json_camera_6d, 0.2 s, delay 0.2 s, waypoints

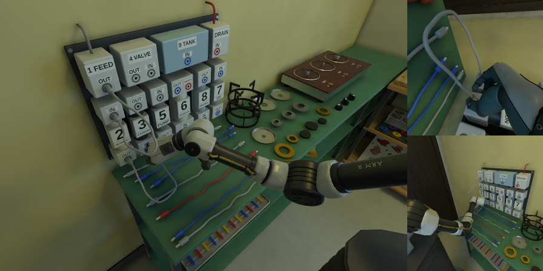R -175 73 789, -48 12 87, -77 42 -48, 10, tips 16 29 124, 15 64 125, 7 43 69, -10 41 59, -22 40 54. Base. Camera 1481, 1 -74 -67
{"arm": {"position": [-0.175, 0.073, 0.789], "rotation": [0.426, 0.898, 0.112, -0.767, 0.424, -0.481], "gripper": 0.010, "thumb": [0.016, 0.029, 0.124], "index": [0.015, 0.064, 0.125], "middle": [0.007, 0.043, 0.069], "ring": [-0.010, 0.041, 0.059], "little": [-0.022, 0.040, 0.054]}, "base": [0.000, 0.000, 0.000]}

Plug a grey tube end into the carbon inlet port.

{"arm": {"position": [-0.174, 0.071, 0.791], "rotation": [0.426, 0.898, 0.111, -0.768, 0.424, -0.481], "gripper": 0.005, "thumb": [0.015, 0.033, 0.124], "index": [0.015, 0.062, 0.125], "middle": [0.006, 0.044, 0.074], "ring": [-0.010, 0.041, 0.066], "little": [-0.021, 0.039, 0.060]}, "base": [0.000, 0.000, -0.001]}
